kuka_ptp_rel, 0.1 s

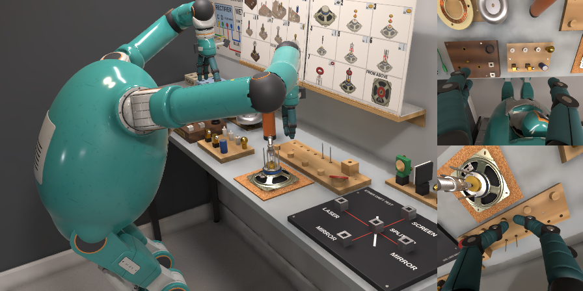R joints 109 78 -70 110 101 -92 -11, 479 -240 938, -1 -1 -100, 37 93 -1, 25, tips 0 -11 146, 12 13 147, -12 49 146. L joints 124 60 -60 121 -63 101 3, 361 90 1043, -1 0 -100, 0 -100 0, 126, tips 0 75 145, 12 -74 147, -12 -74 147. Torso joints 396. Base. Camera -201 -1517 1527, 31 87 -39, 92 -37 -10

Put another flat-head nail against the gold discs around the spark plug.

R: PTP_REL {A1 -0.51, A2 -1.33, A3 0.13, A4 -3.51, A5 -0.69, A6 -0.04, A7 -6.31}
